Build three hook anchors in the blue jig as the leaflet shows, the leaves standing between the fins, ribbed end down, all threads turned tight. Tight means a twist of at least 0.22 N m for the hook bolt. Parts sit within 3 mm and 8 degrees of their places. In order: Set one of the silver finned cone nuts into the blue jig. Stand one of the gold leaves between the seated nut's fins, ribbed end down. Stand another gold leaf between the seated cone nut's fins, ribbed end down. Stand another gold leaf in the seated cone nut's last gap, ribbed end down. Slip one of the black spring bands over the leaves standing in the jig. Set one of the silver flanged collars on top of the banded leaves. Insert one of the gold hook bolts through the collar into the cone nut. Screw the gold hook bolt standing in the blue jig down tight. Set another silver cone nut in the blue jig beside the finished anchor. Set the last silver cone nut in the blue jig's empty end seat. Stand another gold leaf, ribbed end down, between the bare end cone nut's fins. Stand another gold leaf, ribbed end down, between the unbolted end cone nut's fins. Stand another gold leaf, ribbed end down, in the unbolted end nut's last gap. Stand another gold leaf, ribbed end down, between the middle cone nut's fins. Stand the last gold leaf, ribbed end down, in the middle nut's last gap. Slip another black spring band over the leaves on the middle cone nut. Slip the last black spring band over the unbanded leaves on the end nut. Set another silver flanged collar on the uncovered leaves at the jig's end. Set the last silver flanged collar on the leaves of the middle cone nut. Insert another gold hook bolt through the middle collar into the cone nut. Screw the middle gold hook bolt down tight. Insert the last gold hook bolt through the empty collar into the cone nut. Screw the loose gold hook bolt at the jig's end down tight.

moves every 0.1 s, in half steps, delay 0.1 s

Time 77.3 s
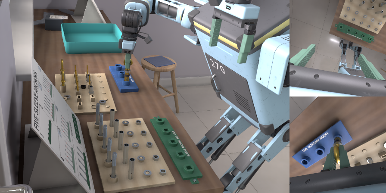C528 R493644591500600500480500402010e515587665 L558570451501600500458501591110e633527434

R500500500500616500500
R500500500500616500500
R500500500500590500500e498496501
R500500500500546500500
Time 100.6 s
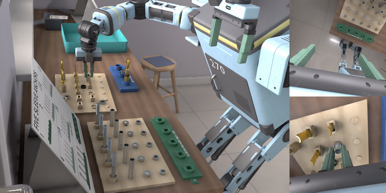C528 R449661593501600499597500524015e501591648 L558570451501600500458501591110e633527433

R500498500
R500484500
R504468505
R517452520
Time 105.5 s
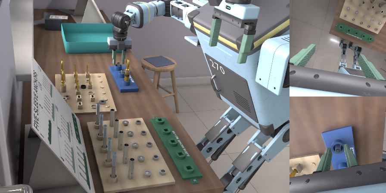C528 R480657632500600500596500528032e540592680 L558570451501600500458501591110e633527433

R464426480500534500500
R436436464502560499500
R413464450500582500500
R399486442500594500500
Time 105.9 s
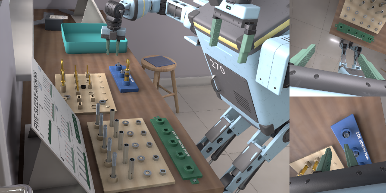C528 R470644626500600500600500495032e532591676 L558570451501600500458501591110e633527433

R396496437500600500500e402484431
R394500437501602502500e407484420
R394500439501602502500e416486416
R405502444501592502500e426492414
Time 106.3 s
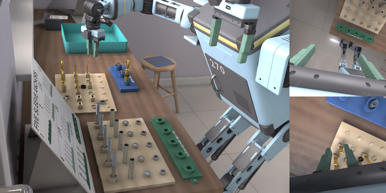C528 R448643613500600500571500429032e512587661 L558570451501600500458501591110e633527434

R417502451501578502500e441494420
R443508468501556502500
R468514485501532502500
R486512496501514502500
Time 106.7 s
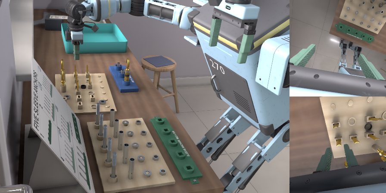C528 R433644603500600500528499404032e499586645 L558570451501600500458501591110e633527434

R496506499
hold
hold
R504508499499500503500
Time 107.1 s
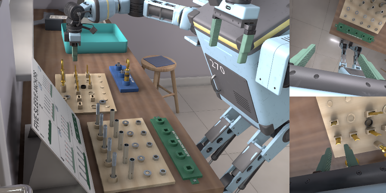C528 R432645603500600500524500403032e498587643 L558570451501600500458501591110e633527433

R506516498497500503500
R504528501
R500536500
R500534500
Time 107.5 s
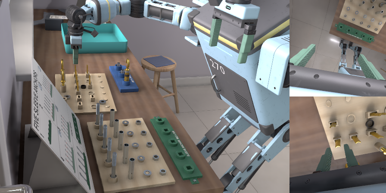C528 R433650603498600498524499403032e499588645 L558570451501600500458501591110e633527433

R500522500
R500512500
R500506500500500500468
hold
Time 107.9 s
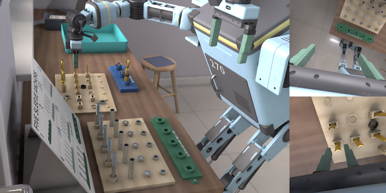C528 R433654603499600498524499403032e498590644 L558570451501600500458501591110e633527433

hold
hold
R500498500
R500484500
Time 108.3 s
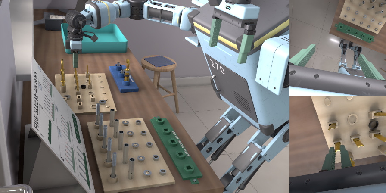C528 R432654603499600498524499403014e498590644 L558570451501600500458501591110e633527433

R500464500
R501438502
R506422504500494500500
R524434517500476500500
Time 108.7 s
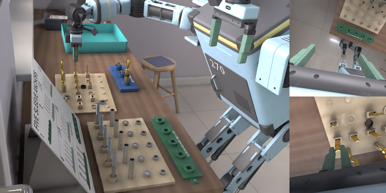C528 R433644603498600498524499403014e499588645 L558570451501600500458501591110e633527433

R546456532502454499500
R571478551501428497500
R592494565501408497500
R603500574501398497500
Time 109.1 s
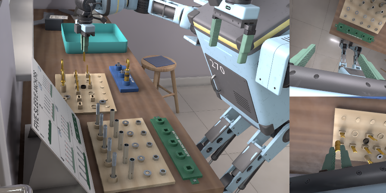C528 R444636611499600499562500421014e506585654 L558570451501600500458501591110e633527433

R606500575501394497500
R606500575501394496500
R601504573501398497500
R587514560501414497500
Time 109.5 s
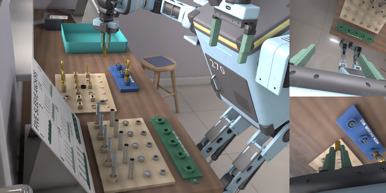C528 R466636627499600499599500487014e525589672 L558570451501600500458501591110e633527433

R567524546499434498500e572520534 Le500500500
R538530528499460498500
R516530512499482498500
R505520503501494497500
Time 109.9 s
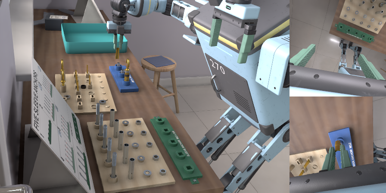C528 R478641636500600499596500528014e541592680 L558570451501600500458501591110e633527433

hold
hold
hold
R502500499
R503504495
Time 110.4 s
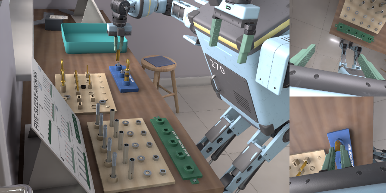C528 R479643636501600500596499529014e541592680 L558570451501600500458501591110e633527433

R503506491499500503500
R503504491
R504504492
R503506491500502500500
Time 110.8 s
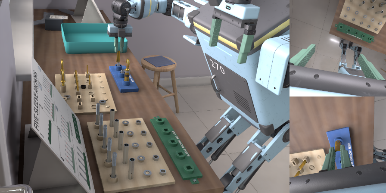C528 R479644634500600499596501529014e542593681 L558570451501600500458501591110e633527433

R502506493
R501508496
R501510497
R501512497
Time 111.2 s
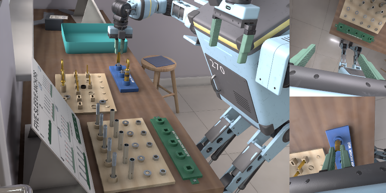C528 R480645633500600499596501529014e541592680 L558570451501600500458501591110e633527433

R500510500
R500510500
R500512500
R500512500
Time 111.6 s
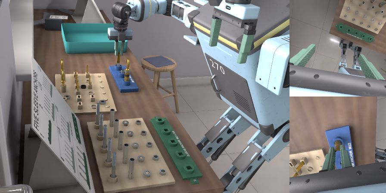C528 R480648633500600499596501529014e541592680 L558570451501600500458501591110e633527433

R500508500
hold
hold
R500500500500500500511
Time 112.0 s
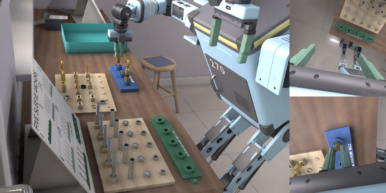C528 R480649633500600499596501529014e541592680 L558570451501600500458501591110e633527433

hold
hold
hold
R500498500500500500507
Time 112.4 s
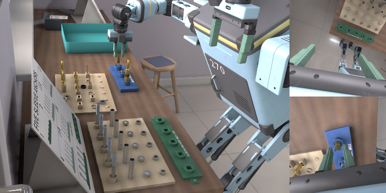C528 R480649633500600499596500529025e541592680 L558570451501600500458501591110e633527433

R500486500
R497472499498498501500
R486470490500484500500
R472476479500466500500
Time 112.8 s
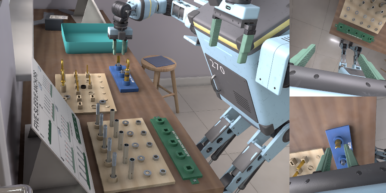C528 R480645633499600499595501530032e541592680 L558570451501600500458501591110e633527433

R455486464500442500500
R441496454502422499500
R430500445502410499500
R425502442500404500500
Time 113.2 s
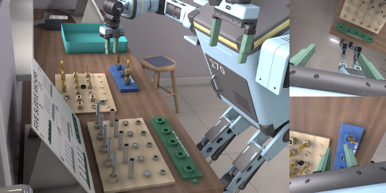C528 R469643624500600499571501570032e531590676 L558570451501600500458501591110e633527433

R422502441500402500500e420484441 Le500500500
R425500442500402500500e425482438
R433498448500414500500
R446502456500428500500
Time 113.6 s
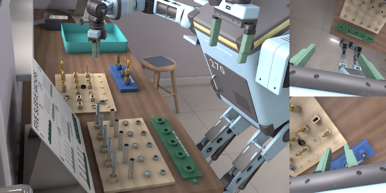C528 R453643612501600499508501600032e514587663 L558570451501600500458501591110e633527433

R464508472501452502500
R481512485501474502500
R492510496501488502500
hold
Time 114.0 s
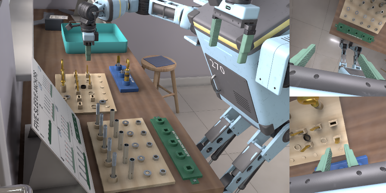C528 R446645606501600500477500597032e506587655 L558570451501600500458501591110e633527433

R501502502500500500500
R500500500
hold
R497506499
R495514497499502498500
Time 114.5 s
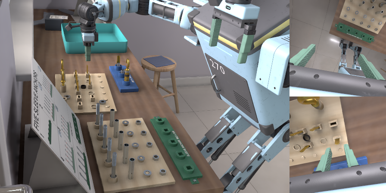C528 R446645606500600500476500597032e506587655 L558570451501600500458501591110e633527433

R495528497
R497538499
R500534500
R500522500
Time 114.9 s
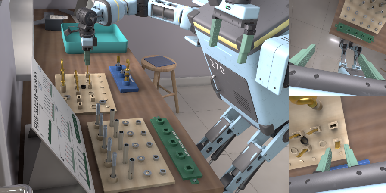C528 R445651606501600500477501597032e505589654 L558570451501600500458501591110e633527433

R502514499
R500508500500500500468
R500502500
hold
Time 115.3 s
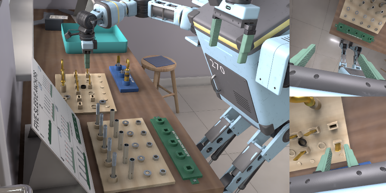C528 R445654606501600500477501597026e505590654 L558570451501600500458501591110e633527433

hold
R500498500
R500488500
R500472500
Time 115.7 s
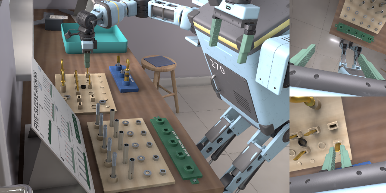C528 R445654606501600500477501597014e505590654 L558570451501600500458501591110e633527433

R506450504500502500500
R518430511500506500500
R539422523500514500500
R563426539500522500500
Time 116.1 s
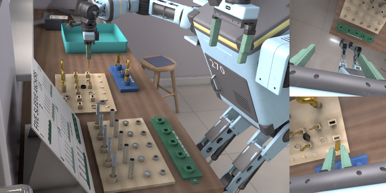C528 R448642608501600499480501598014e507587656 L558570451501600500458501591110e633527433

R586446552500528500500
R602470562500534500500
R607488566500538500500
R604496563499536498500
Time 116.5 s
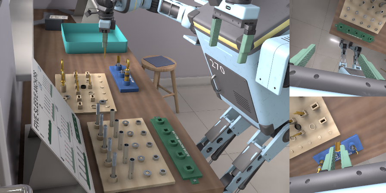C528 R467632619500600499502501600014e521587669 L558570451501600500458501591110e633527433

R588500552501530497500e584522545
R565502540501522497500e564522530 Le499504503
R539508523500514500500e543514516
R518514509500506500500e521506508
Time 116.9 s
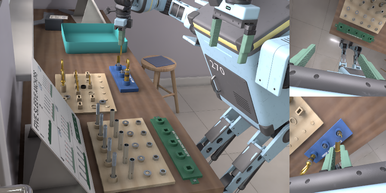C528 R483632630500600500522500598014e539592679 L558570451501600500458501591110e633528434

R505532503e509504501
R501548502e508506499
R500546500
R500534500
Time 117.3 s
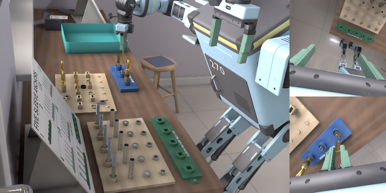C528 R485639630500600500524500597014e542593681 L558570451501600500458501591110e633527434

R500518500
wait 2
R500500500
R498502501
R494506502
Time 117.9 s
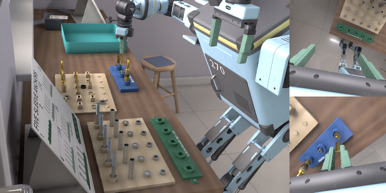C528 R485643630500600500523500597014e543593681 L558570451501600500458501591110e633527434

R492508501
R492506502
R492506502499500498500
R492506502
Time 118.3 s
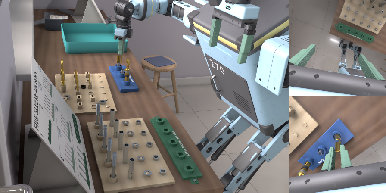C528 R483644631500600500523500597014e542593681 L558570451501600500458501591110e633527434

R494508502
R496510501
R498510501
R500508500
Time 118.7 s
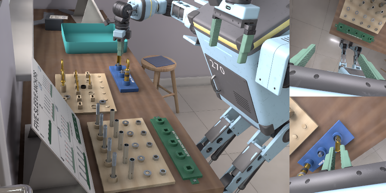C528 R482646631501600500523500597014e541593680 L558570451501600500458501591110e633527434

R500508500
R500506500
R500504500
hold
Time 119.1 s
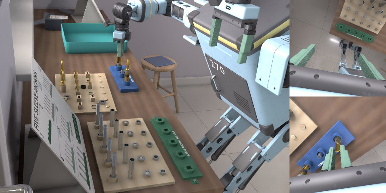C528 R482647631501600500524500597014e541593680 L558570451501600500458501591110e633527434

hold
R500500500500500500511
hold
hold
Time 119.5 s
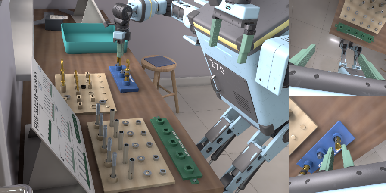C528 R482648631501600500523500597025e541593680 L558570451501600500458501591110e633527434

hold
R500500500500500500507
R497488497
R493474492500498500500
